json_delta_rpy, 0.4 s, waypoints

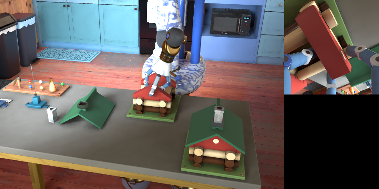R 456 3 117, 3 -34 -94, 50 -81 30, 53, tips 0 -34 146, 32 18 147, -29 15 146. Base. Camera 1688 223 710, -88 -19 -44, -21 98 0

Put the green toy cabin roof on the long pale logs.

{"arm": {"position": {"x": 0.4, "y": -0.8, "z": 23.2}, "rotation": {"roll": 0.1, "pitch": -0.2, "yaw": 0.0}, "grip": 0.42, "thumb": {"thumb_x": 0.0, "thumb_y": -3.4, "thumb_z": 0.1}, "index": {"index_x": 1.0, "index_y": 0.6, "index_z": -0.1}, "middle": {"middle_x": -4.3, "middle_y": 3.8, "middle_z": 0.6}}, "base": {"forward": 0.0, "left": 0.1, "turn_left": 0.0}}
